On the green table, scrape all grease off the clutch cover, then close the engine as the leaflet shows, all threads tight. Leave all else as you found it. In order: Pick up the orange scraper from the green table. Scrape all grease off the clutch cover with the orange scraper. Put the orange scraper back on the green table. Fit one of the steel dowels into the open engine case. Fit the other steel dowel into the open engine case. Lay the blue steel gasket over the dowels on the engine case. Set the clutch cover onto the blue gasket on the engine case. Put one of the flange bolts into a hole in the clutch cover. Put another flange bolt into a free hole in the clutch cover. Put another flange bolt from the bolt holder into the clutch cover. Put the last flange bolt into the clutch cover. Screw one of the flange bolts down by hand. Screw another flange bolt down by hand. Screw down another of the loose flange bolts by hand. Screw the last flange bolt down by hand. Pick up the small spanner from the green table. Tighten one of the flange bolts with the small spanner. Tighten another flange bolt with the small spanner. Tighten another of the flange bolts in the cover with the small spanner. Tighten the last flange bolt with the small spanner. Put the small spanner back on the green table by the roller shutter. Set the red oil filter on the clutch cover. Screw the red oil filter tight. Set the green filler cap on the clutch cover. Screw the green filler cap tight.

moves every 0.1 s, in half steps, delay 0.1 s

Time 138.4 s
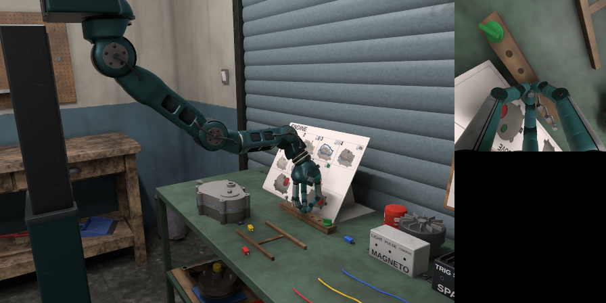C514 R560619531500600500416500554002t500491653i508505653m492505653e485551516

Rt500506496
Ri492495495m508495495
hold
hold
R500492500
R500480500
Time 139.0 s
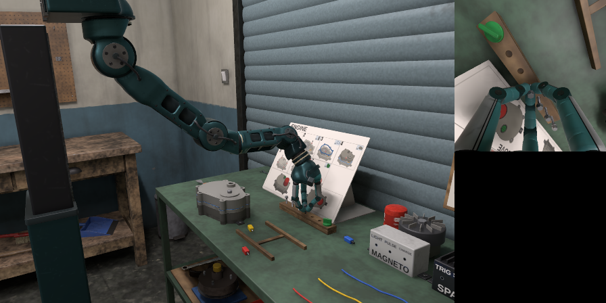C514 R560619531500600500416500554001t500491652i508505652m492504652e485551516

R496462500500498498500
R492442502498496496500
R480428505498494494500
R464420510498490492500
R443426515498488494500
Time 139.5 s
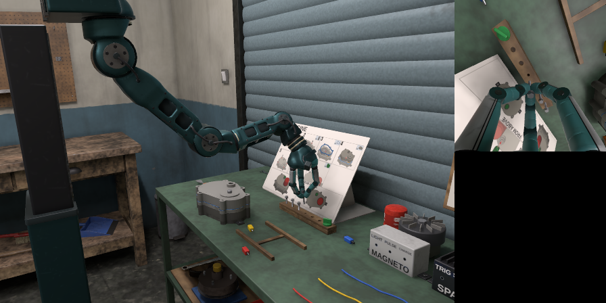C514 R557605532504600499414504551001t500491652i508505652m492504652e481555515

R425440518498484498500
R413460520500482502500
R407476521500480504500
R403490521498478506500
R401502519498474508500
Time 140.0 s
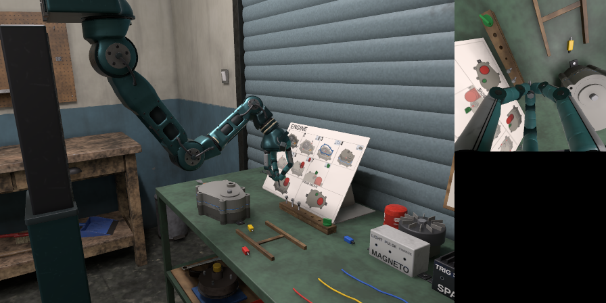C514 R535592537506600500407505537001t500491652i508505652m492504652e467565514

R405510517500474508500
R412514512500472508500
R432518507500476506500
R456522504500484504500
R478520501500490502500
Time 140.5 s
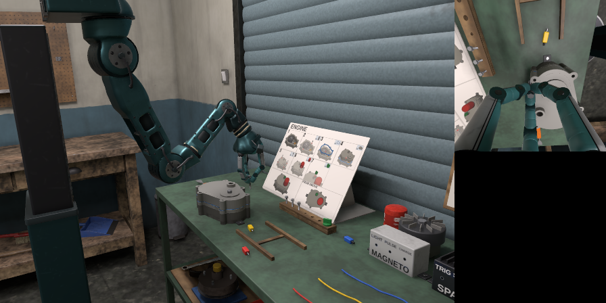C514 R513595541501600500401501515001t500491652i508505652m492504652e452572510

R492510500
hold
hold
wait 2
R498504502
R498508504
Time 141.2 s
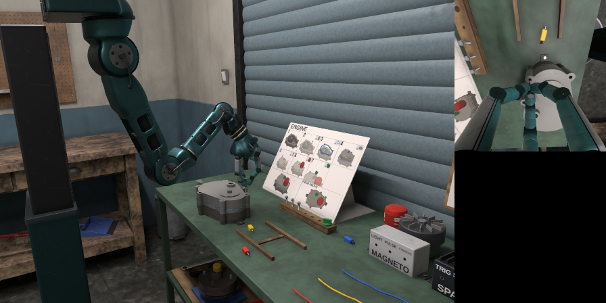C514 R511597541500600500401500512001t500491652i508505652m492504652e449574508

R498510504
R500508502
R500506500
hold
R500504500
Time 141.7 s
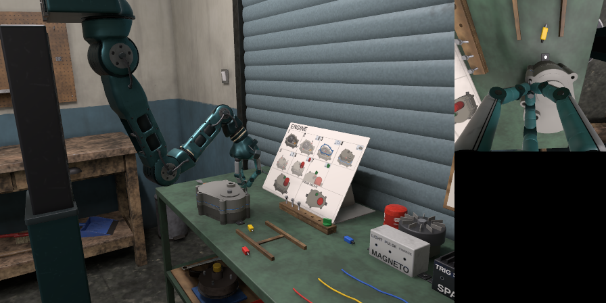C514 R511599541500600500401500512001t500491652i508505652m492504652e448574508

R500506500
hold
R500504500
hold
R500502500
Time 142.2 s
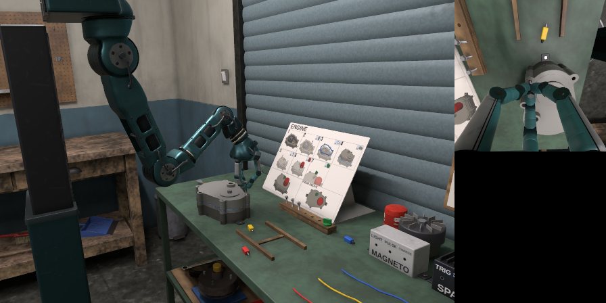C514 R511600541500600500401500512001t500491652i508505652m492504652e448574508

hold
hold
hold
R500506500
R502514500
R502518500
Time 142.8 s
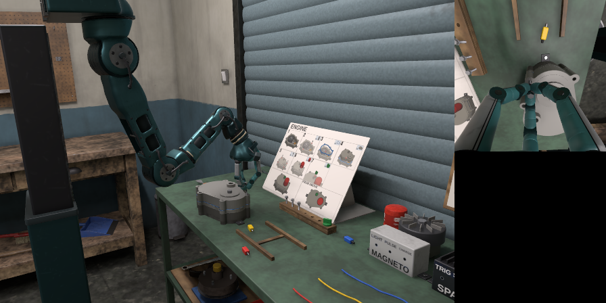C514 R511601541500600500401500512001t500491652i508505652m492504652e447574507

R502516500
R500510500
hold
hold
R500500500
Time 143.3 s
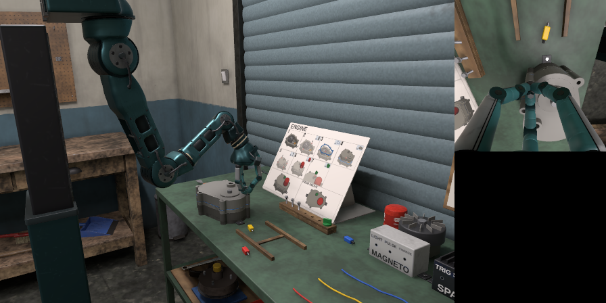C514 R511604541500600500401500512001t500491652i508505652m492504652e446574507

Rt500504498i494496497m506497497
Rt500501499i498499499m502499499
Rt500499500i501500500m499500500
Rt500499500i501501500m499501500
Rt500498500i502501500m498501500
Rt500498500i502501500
Rt500494500i505503500m495503500
Rt500493500i506504500m493504500
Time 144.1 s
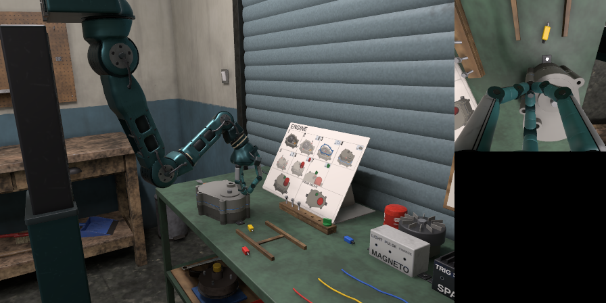C514 R511605541500600500401500512006t500488652i510506652m490506652e446574507

hold
hold
Rt500498500
hold
R500496500
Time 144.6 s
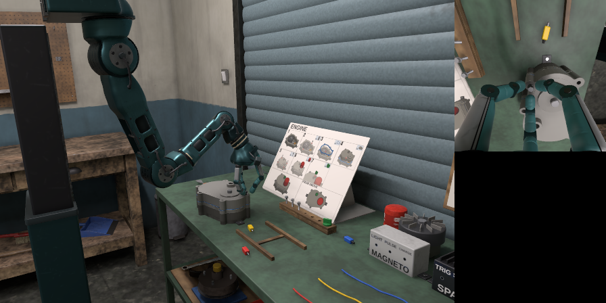C514 R511605541500600500401500512021t500481652i516509652m483510652e446574507

R500480500
R506464500500502500500
R534468500500514500500
R566480503498526502500
R592498500498532502500
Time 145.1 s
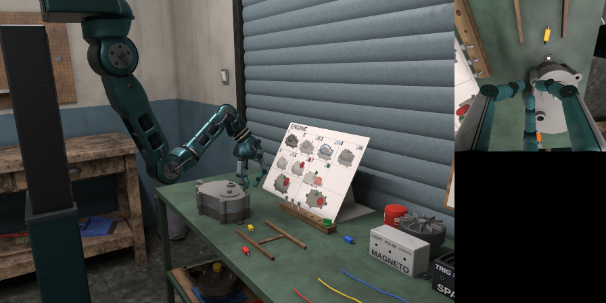C514 R518598541500600500402500521022t500480652i516509652m483510652e454571511

R606510499500532498500
R608518495500530496500
R606522493500528496500
R600524491502524496500
R592526492502520498500
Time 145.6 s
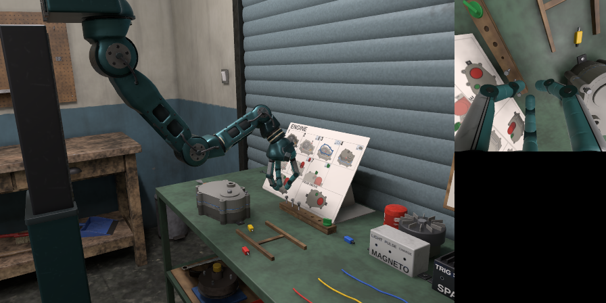C514 R546603540500600500411500547022t500480652i516509652m483510652e474559517

R564530495500516498500
R536528498500510500500
R514518499
hold
R498502500500500498500
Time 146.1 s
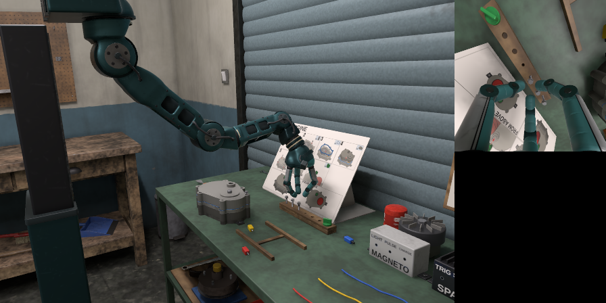C514 R556608539499600500416500553022t500480652i516509652m483510652e482552519

hold
hold
R500500500
hold
hold
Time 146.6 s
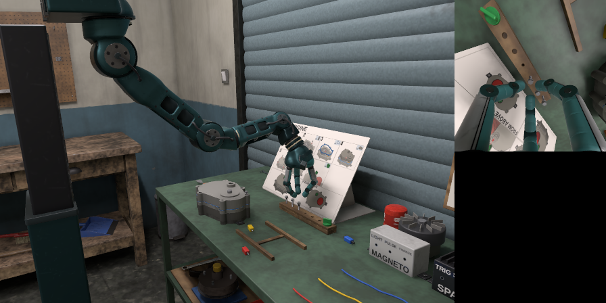C514 R556608539500600500416500554022t500480652i516509652m483510652e482552519

R500514500
R500530502
R500540502500502500500
R500542500
R500534500
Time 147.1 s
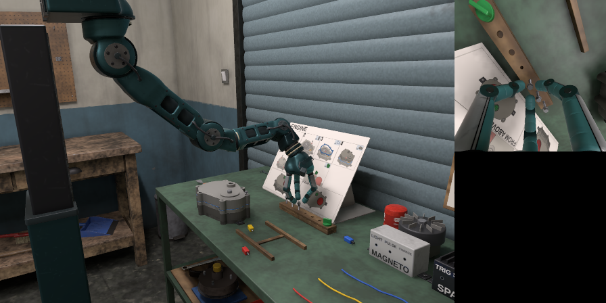C514 R556615539500600500416500554022t500480652i516509652m483510652e482552519

R500520500
R500508500
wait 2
Rt500502501i498499500m502499500
Rt500504501i496498500m504498500
Rt500504500
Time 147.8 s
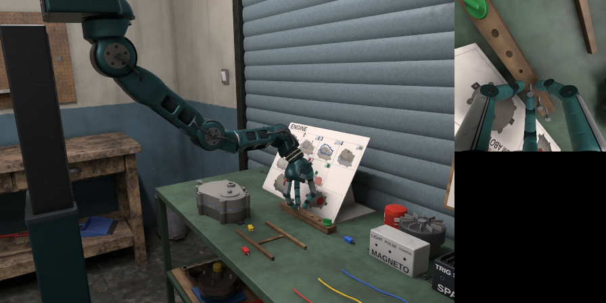C514 R556619539500600500416500554021t500481652i516509652m483510652e482551519

Rt500506500i496497500m504497500
Rt500506500i496497500m504497500
Rt500505500i496497500m504497500
Rt500506500i495497500m505497500
Rt500505500i495497500m505497500
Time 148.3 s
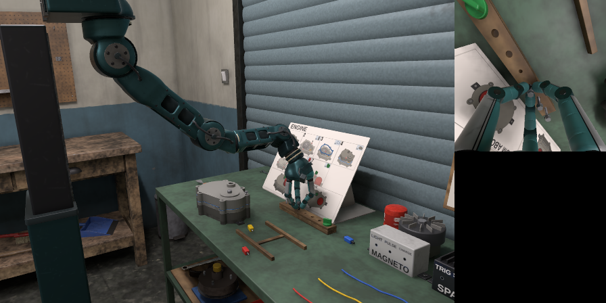C514 R556619539500600500416500554007t500489653i510506653m489506653e482551519

Rt500502499i499499499m501499499
Rt500503497i495497496m505497496
Rt500506495i490495493m510495493
Rt500506497i491495495m509495495
hold
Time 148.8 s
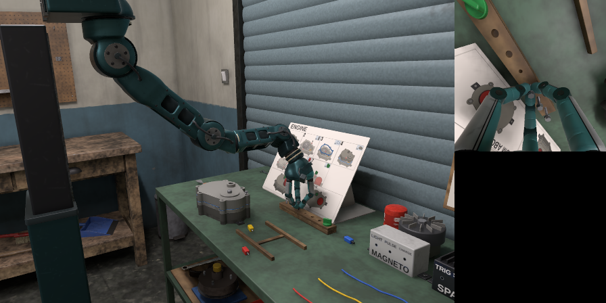C514 R556619539500600500416500554002t500492652i508505652m492505652e482551519

hold
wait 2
R500498500
R500486500
R500468502
R496446504498498498500
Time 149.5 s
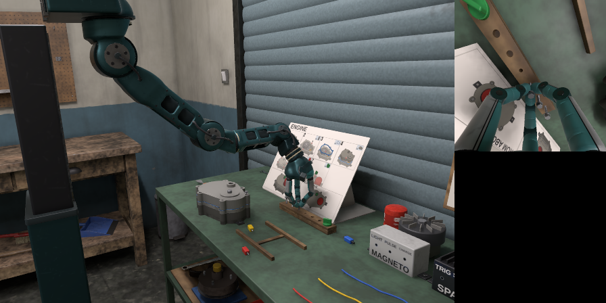C514 R556617539500600500416500554001t500492652i508505652m492505652e482552519

R489430511496496498500
R473422525494492498500
R458422542494488496500
R443434553494484498500
R431448559496482502500
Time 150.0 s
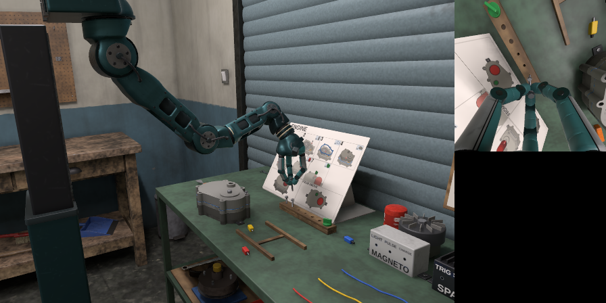C514 R549598546504600496412505548001t500492652i508505652m492505652e478554522

R423466562500480504500
R417480562500478506500
R413492560500476506500
R413496558502474506500
R411502556502472506500
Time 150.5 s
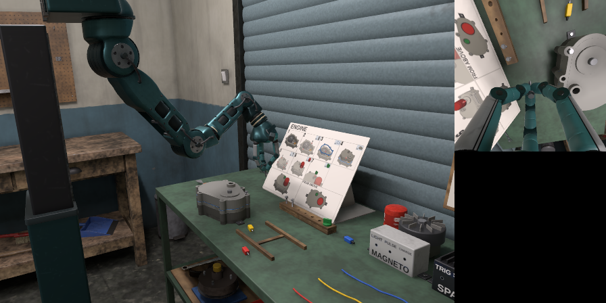C514 R527591562501600496404503529001t500492652i508505652m492505652e467559528

R411506554502470506500
R410508552502468504500
R408510551502466504500
R414514544504466502500
R426516536504468500500
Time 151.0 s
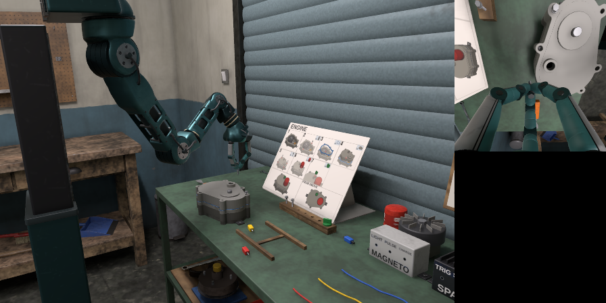C514 R503593577499600498400499500001t500492652i508505652m492505652e454564529

R447520525504476500500
R471522513502486500500
R488514505502494500500
hold
R502500500
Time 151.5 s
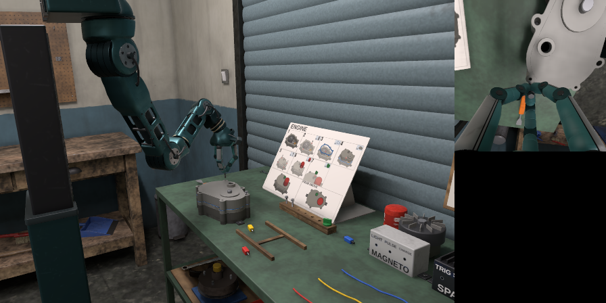C514 R493597582500600500401500484001t500492652i508505652m492505652e447568527

hold
hold
R500504498
R502508496
R502510496
R500508498
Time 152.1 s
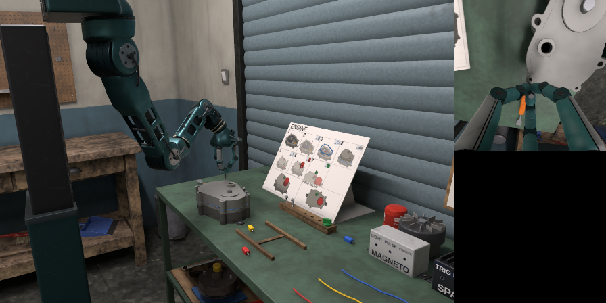C514 R493598581500600500401500484001t500492652i508505652m492505652e446568526

R500506500
R500504500
R500504500
R500506500
hold
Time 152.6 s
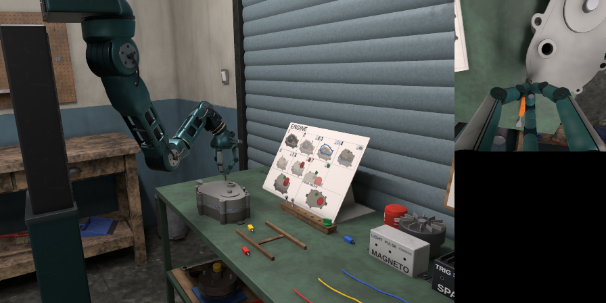C514 R493600581500600501401500484001t500492652i508505652m492505652e446569525

R500506498
hold
R500506500
hold
hold
